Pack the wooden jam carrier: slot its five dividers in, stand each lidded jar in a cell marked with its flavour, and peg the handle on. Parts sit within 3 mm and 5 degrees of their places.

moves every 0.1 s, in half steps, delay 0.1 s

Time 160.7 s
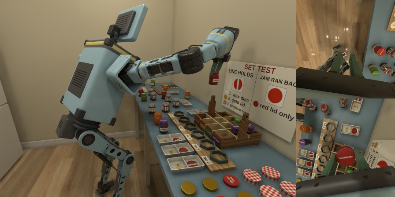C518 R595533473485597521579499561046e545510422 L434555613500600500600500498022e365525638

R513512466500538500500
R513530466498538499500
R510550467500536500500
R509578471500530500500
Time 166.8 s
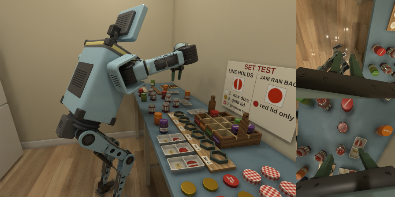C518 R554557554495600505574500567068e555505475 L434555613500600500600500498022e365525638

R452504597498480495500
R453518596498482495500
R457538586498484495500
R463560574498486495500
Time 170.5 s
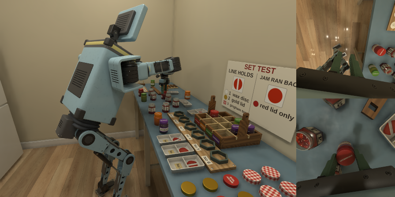C518 R537594589500600500557500582047e542524514 L434555613500600500600500498022e365525638

hold
hold
R500476500
R500448500
R502416501
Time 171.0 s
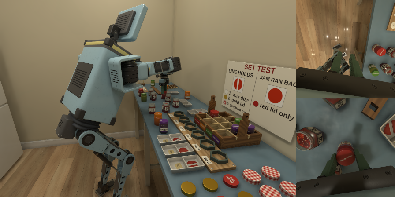C518 R537593589500600500557500582047e542523513 L434555613500600500600500498022e365525638

R500396500
R503386497
R507388492e493438491
R516394480500502500500
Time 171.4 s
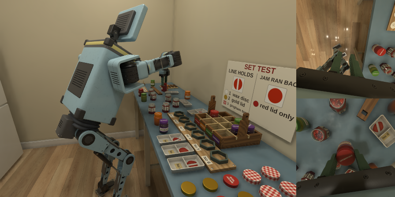C518 R537572588500600500557500582047e542513512 L434555613500600500600500498022e365525638

R524400466498504499500
R534410449500504500500
R544428435500504500500
R552448424500506500500
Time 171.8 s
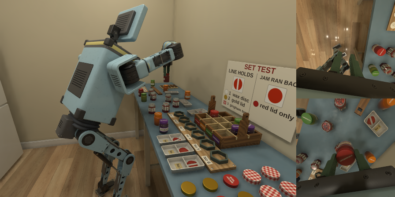C518 R542551581500600500558500581047e543502505 L434555613500600500600500498022e365525638

R555466416498506499500
R557480411500506500500
R561492407500506500500
R561498407499506502500
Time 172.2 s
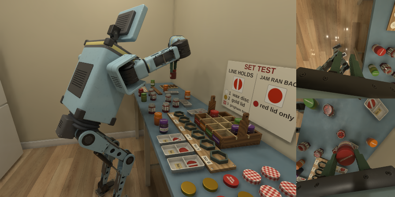C518 R552543566500600500561500579047e550499487 L434555613500600500600500498022e365525638

R560498409497506501500
R561498407498506499500e511504419
R561498407500506500500e507506419
R560498409500506500500e504512422
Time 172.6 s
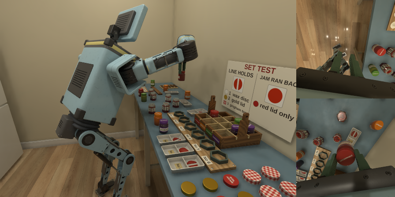C518 R566542543500600500565500576047e554500468 L434555613500600500600500498022e365525638

R560500409498506499500e502516428
R560498409498506499500e498516431
R561498407500506500500e495514434
R558498409500506500500
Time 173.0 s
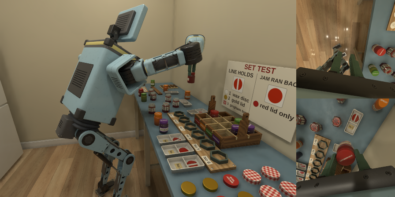C518 R579542523500600500569500573047e554504452 L434555613500600500600500498022e365525638

R560498409500506500500
R561498407500506500500
R560498409498506499500
R560498409498506499500
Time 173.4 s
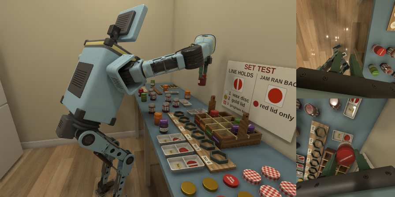C518 R592542503499600500572500570047e553507440 L434555613500600500600500498022e365525638

R560502409500508500500
R559512411500508500500e490510470
R557524412498506499500e492510476
R551544423498504499500e493518478
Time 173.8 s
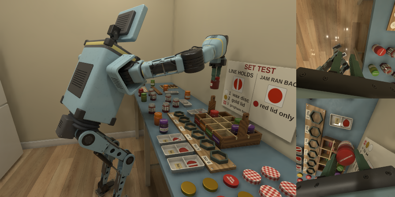C518 R605544483499600500575500566047e551510433 L434555613500600500600500498022e365525638

R542568435500504500500
R530588454
R518592470
R507576488
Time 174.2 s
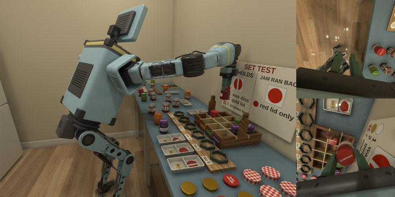C518 R614558469499600500577501563047e550516429 L434555613500600500600500498022e365525638

R501554496
R499528502
hold
hold
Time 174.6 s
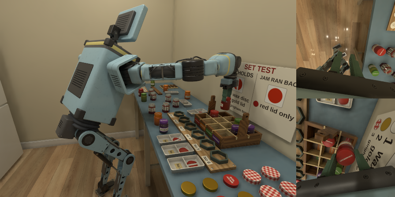C518 R615570467500600500577500564047e550520427 L434555613500600500600500498022e365525638

hold
hold
R498520499500502500500
R497542497
R499560497
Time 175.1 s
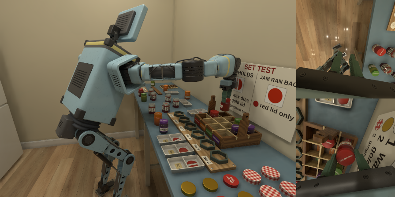C518 R615572467500600500578500563047e550521427 L434555613500600500600500498022e365525638

R499562497
R498556499e503508499
R500542500
R501532503
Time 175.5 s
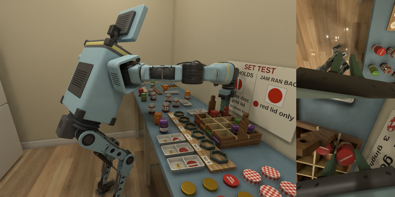C518 R615586466499600500578500563047e550524426 L434555613500600500600500498022e365525638

R498528499
R498514499
R500504500
hold
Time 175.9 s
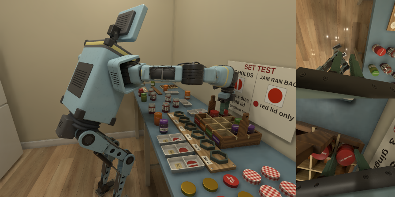C518 R615590467500600500578500563047e550525427 L434555613500600500600500498022e365525638

hold
R500504500500500500510
R500504500500500500508
hold
hold
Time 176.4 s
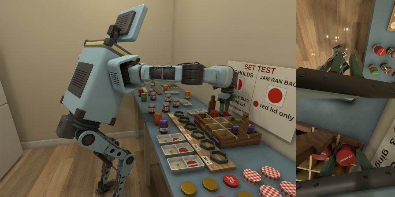C518 R615591467500600500578500563056e550525427 L434555613500600500600500498022e365525638

hold
hold
R500474500
R500446500
R496418505500498500500
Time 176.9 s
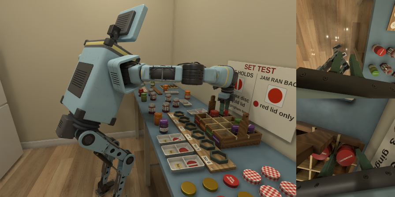C518 R615589467500600500578500563055e550525426 L434555613500600500600500498022e365525638

R489404511500496500513
R474402524502494501500
R458412538501490503500
R442430551501486503500e493476495
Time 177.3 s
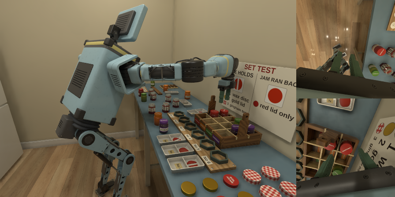C518 R612570469500600501576500565068e549520425 L434555613500600500600500498022e365525638

R430450561503482503500
R421474566502480505500
R417490571504480506500
R417498573504480506500
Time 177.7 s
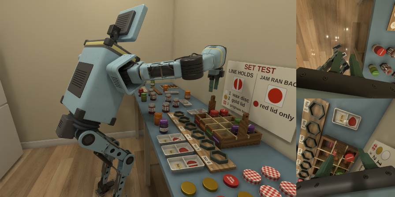C518 R597558482498600502567500574068e548517425 L434555613500600500600500498022e365525638

R415500573504480506500
R415502573504480506500e509486522
R415502573502480505500
R417500573502478505500
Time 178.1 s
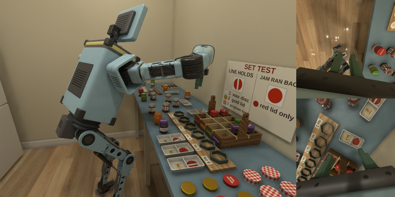C518 R579558498494600504555500583068e549515427 L434555613500600500600500498022e365525638

R417500571504478506500
R415500573504480506500
R416502571502480505500e514478554
R416500571502480507500
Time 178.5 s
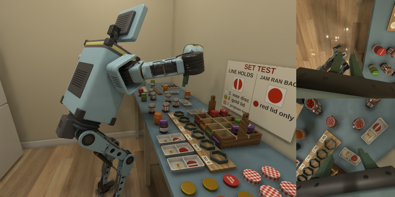C518 R561558513490599504541500591068e553513436 L434555613500600500600500498022e365525638

R417498571502480507500
R417500571502480505500
R416500571504480506500
R416502571502478507500e504484581
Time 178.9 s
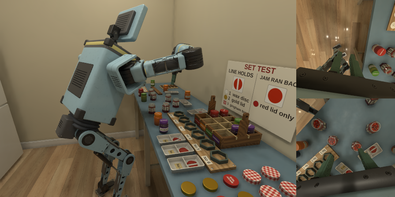C518 R543558529486599503527501596068e555508451 L434555613500600500600500498022e365525638

R418500569502478505500e497480587
R417500571502480505500
R416500571502480507500
R416500569500480506500
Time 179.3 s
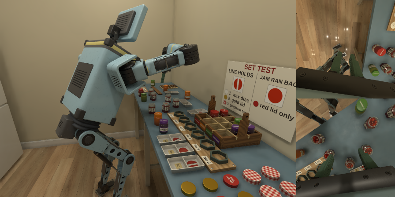C518 R527558543482598502513500599068e555505469 L434556613500600500600500498022e365525638

R418500569500480504500
R417506571500480504500
R419516568502480507500
R425536562500482504500e466512583
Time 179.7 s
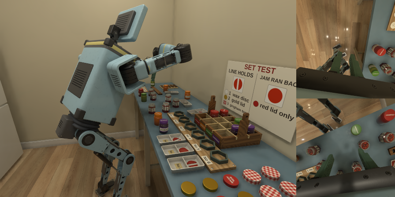C518 R507558560478597498496501600068e551505491 L434555613500600500600500498022e365525638

R435558554500484504500
R454580538501488503500
R472590524501492503500
R488578510
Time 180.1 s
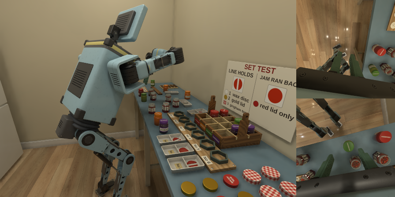C518 R493570572475597495484501599068e544511507 L434555613500600500600500498022e365525638

R495556502
R500528500
hold
hold
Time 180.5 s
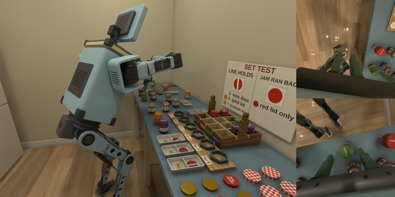C518 R491583573474597495482500598068e544518511 L434555613500600500600500498022e365525638

hold
hold
hold
R503500499
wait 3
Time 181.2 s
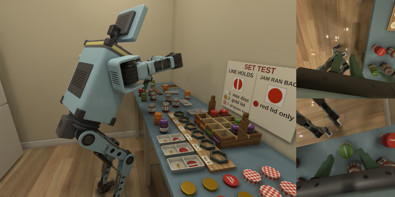C518 R492583573475597495483500598068e544518510 L434555613500600500600500498022e365525638

R496514499
R494530500
R494538500
R496538500
R498534499
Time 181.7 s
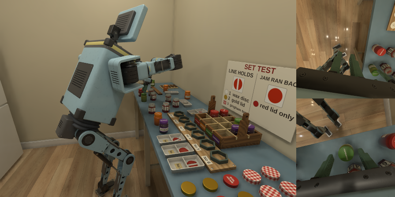C518 R491587573475597495483500598068e544520511 L434555613500600500600500498022e365525638

R500528500
R500514500
hold
hold
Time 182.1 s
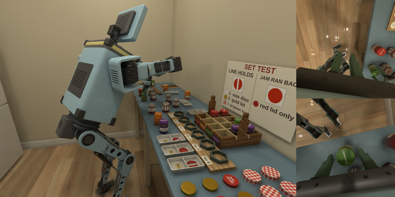C518 R491594573475597495483500598068e544523512 L434555613500600500600500498022e365525638

R500500500500500500460
R500500500500500500460
R500500500500500500460
R500500500500500500460
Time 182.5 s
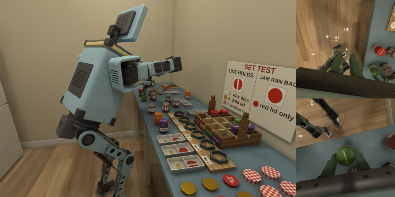C518 R491594573475597495483500598047e544523512 L434555613500600500600500498022e365525638

R500500500500500500490
R500500500500500500490
R500500500500500500490
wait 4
R500474500
R503446499
R512424485500506500500
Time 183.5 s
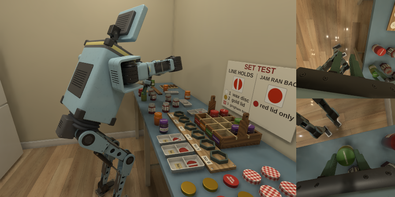C518 R491590573475597495483500598046e544523511 L434555613500600500600500498022e365525638

R524424466500514500500
R542442441500522500500
R556470419500530500500e545472397
R563484408499534502500e542478383
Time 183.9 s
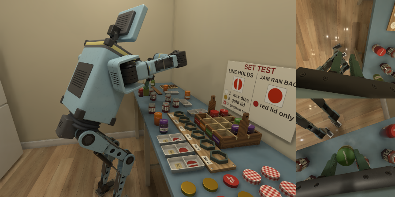C518 R497577563475597499495500600046e549514501 L434555613500600500600500498022e365525638

R562488410499534502500
R563490408498534499500
R564486409500534500500
R563488408500534500500
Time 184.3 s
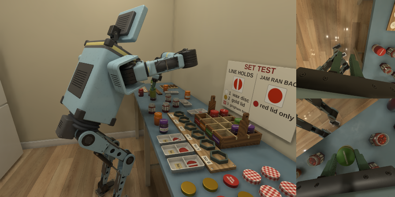C518 R511574543475597506521500598046e556511475 L434555613500600500600500498022e365526638

R564488409498534499500
R564488409498534499500e484512372
R564488409498536499500e473516372
R564490409500534500500e463522373
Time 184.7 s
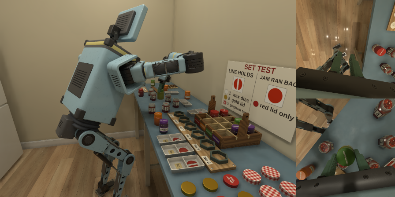C518 R524572523477597512545500589046e556514446 L434555613500600500600500498022e365525638

R564490409500534500500
R566488410498534499500
R566490410498534499500
R566488410498534499500
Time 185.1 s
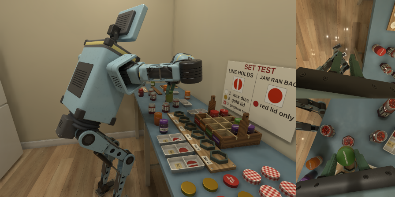C518 R538570503481596518567500574046e546520420 L434555613500600500600500498022e365525638

R567488408498534499500
R567488408500534500500
R569488408500536500500
R569488408498536499500e449534459
